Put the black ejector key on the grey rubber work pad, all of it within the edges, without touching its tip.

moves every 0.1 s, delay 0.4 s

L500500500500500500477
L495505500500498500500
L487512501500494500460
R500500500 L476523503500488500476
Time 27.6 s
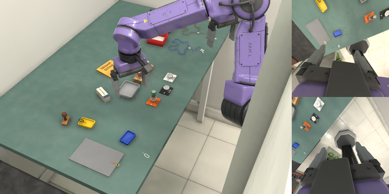C543 R569666510500600500588500547094e652600508 L485673449500600500588500547094e564591443

L466533505500483500470
L459541505500480500500
L455544505500478500476e449527517
L454545505500477501500e449532516
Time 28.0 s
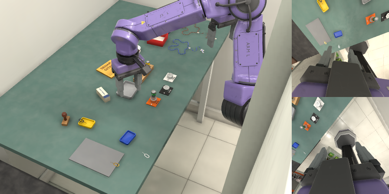C543 R569666510500600500588500547094e652600508 L481677449500600500585500552047e559593445

L454545506500477501500e451536513
L454546506500477501500e452538509
L455547506500477501500e454542506
L459548505501479501500e458543504
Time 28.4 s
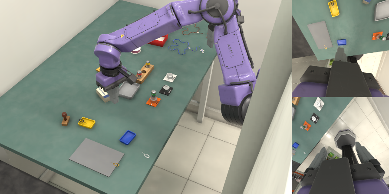C543 R569666510500600500588500547094e652600508 L466692451501600500569500573000e541602451

L464548504501482501500
L473543503501488501500
L482535503500494501510
L490523502500498501509
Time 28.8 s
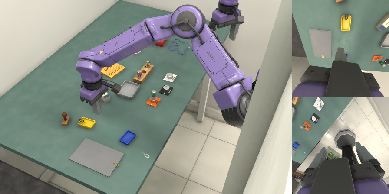C543 R569666510500600500588500547094e652600508 L449709453501600499546500589000e524616453

L496513502
hold
L500501501501500501500
L500500500
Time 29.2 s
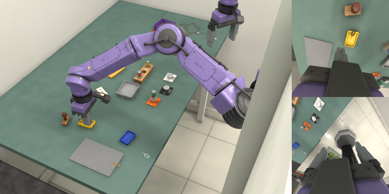C543 R569666510500600500588500547094e652600508 L442723453501600499536500593008e515628453

hold
hold
L499502507
L497505514
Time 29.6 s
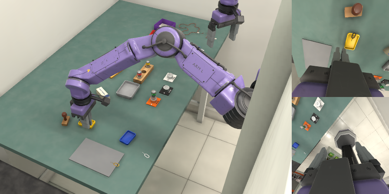C543 R569666510500600500588500547094e652600508 L441724454500600500535500594008e515629453

L495507521
L494507522
L495507520
L496507515
L498509508
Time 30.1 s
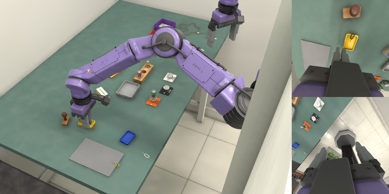C543 R569666510500600500588500547094e652600508 L441725457500600500536500593008e514631453

L499510503
L500511501
L500509500
L500506500
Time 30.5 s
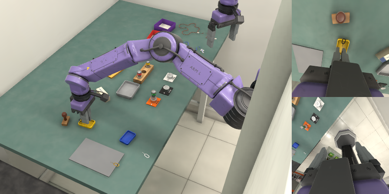C543 R569666510500600500588500547094e652600508 L439728463500600500535500593008e513636454

L500503500500500500505
hold
hold
hold
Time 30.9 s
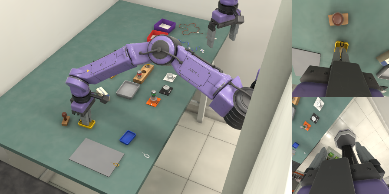C543 R569666510500600500588500547094e652600508 L439732464500600500535500594008e512638454

hold
L498500501
L496500502
L493500502
L492500502
L493499502
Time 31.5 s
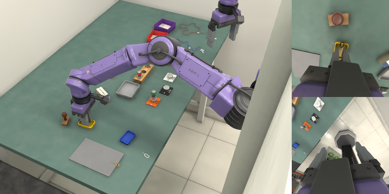C543 R569666510500600500588500547094e652600508 L438732464500600500535500594013e512638454

L495500502
hold
L499500501
hold
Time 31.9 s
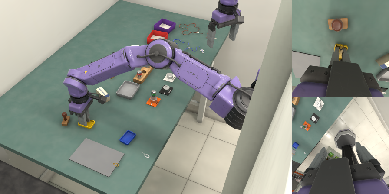C543 R569666510500600500588500547094e652600508 L436732465500600500535500594013e510641453

L500499500500500500497
hold
hold
L500498500500500500496
L500496500500500500509e503499502
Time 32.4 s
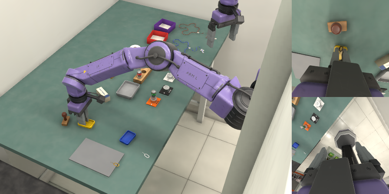C543 R569666510500600500588500547094e652600508 L435732465500600500535500593012e510641452

L500491500e505496503
L500487500
L501483500
L500484500
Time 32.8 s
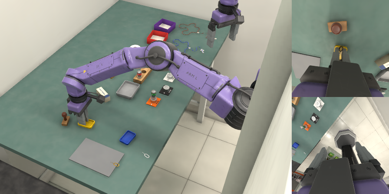C543 R569666510500600500588500547094e652600508 L435731465500600500535500593012e510641452

L500489500
hold
hold
hold
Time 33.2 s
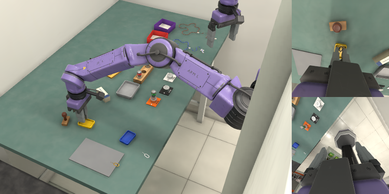C543 R569666510500600500588500547094e652600508 L435726465500600500535500593012e511638453

L504494492
L509489482499500499500
L516485468498500496500
L521486456497500493500
L525490446497500492500e502478490
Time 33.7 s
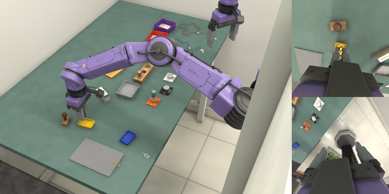C543 R569666510500600500588500547094e652600508 L435725465501600500535500593012e511637453

L527496440497500491500e502481489
L528502439496500490500e500487489
L528507441496500490500e496492488
L523517451497500492500e493501490
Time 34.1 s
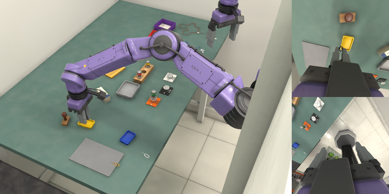C543 R569666510500600500588500547094e652600508 L441720453505600498536500593012e513628450

L517525463498500495500
L510527478
L505522489
L502513496
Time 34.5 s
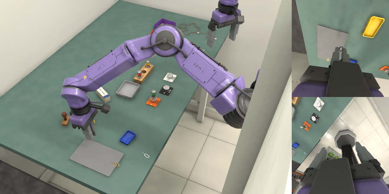C543 R569666510500600500588500547094e652600508 L451721432516598494536500593012e512624446

hold
hold
hold
hold
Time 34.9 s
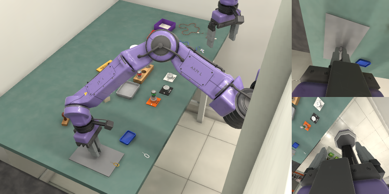C543 R569666510500600500588500547094e652601508 L454730424520598493536500593012e510628445

hold
L500501500
L500502500
L501503500
L500503500
L500503500
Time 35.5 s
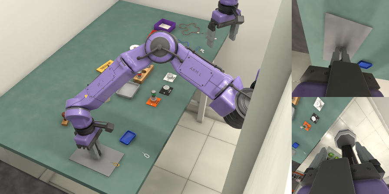C543 R569666510500600500588500547094e652601508 L454731424519598493536500593012e510628445

L500503500
L500500500
hold
hold
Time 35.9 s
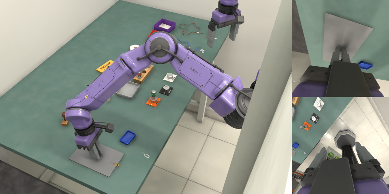C543 R569666510500600500588500547094e652601508 L454732424519598493536500593012e509629445

hold
hold
hold
L501500500500500500510
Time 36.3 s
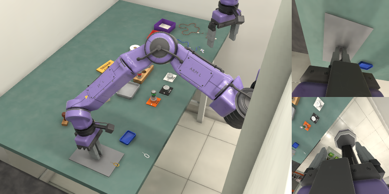C543 R569666510500600500588500547094e652601508 L454732424519598493536500593012e509629445

hold
hold
L500495500
L500489500500500500508
L500476500
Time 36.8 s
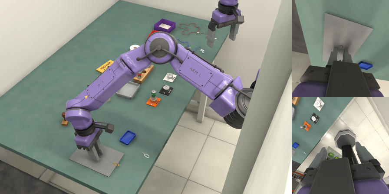C543 R569666510500600500588500547094e652601508 L454732424519598493536500593022e509629445

L500464500500500500510
L500455500
L501453500e514477499
L501462500
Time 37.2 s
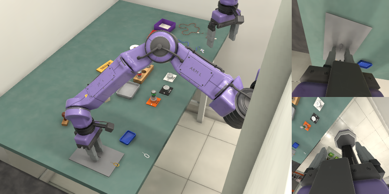C543 R569666510500600500588500547094e652601508 L454728424519598493536500593030e510626445

L500474500
L500487500
hold
L500499500
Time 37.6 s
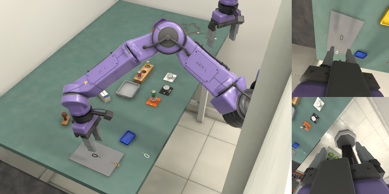C543 R569666510500600500588500547094e652601508 L454712424519598493536500593040e515618444

hold
hold
hold
hold
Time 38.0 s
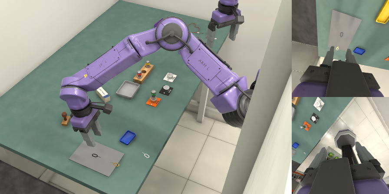C543 R569666510500600500588500547094e652601508 L454709424519598493536500593040e516616444

hold
hold
hold
hold
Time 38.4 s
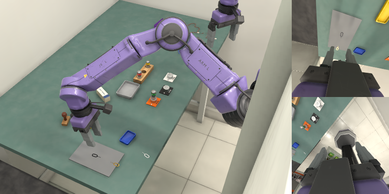C543 R569666510500600500588500547094e652601508 L454709424519598493536500593040e516616444

hold
hold
hold
hold
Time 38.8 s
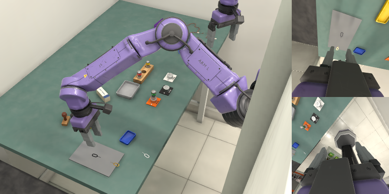C543 R569666510500600500588500547094e652601508 L454709424519598493536500593040e516616444

done
